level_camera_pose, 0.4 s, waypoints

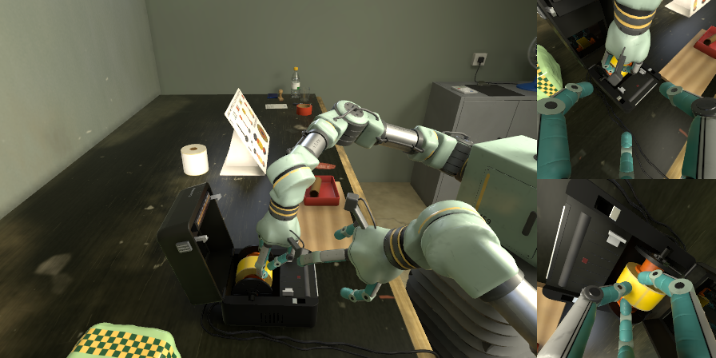R -2 530 555, -17 98 1, -98 -17 4, 22, tips 0 0 143, 24 13 146, -26 14 146. L 109 420 447, -50 67 55, 41 -37 83, 104, tips 0 60 146, 52 -30 147, -52 -30 146. Base. Camera 1456, -1 48 88, 100 1 0
R499633389483598501402483504022t500500500i500500500m500500500 L527605362450567555541463583104t500500500i500500500m500500500 B500500500

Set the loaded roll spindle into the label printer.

R499632389482598501402482504011t500495502i495501499m506501499 Li501499500m499499500
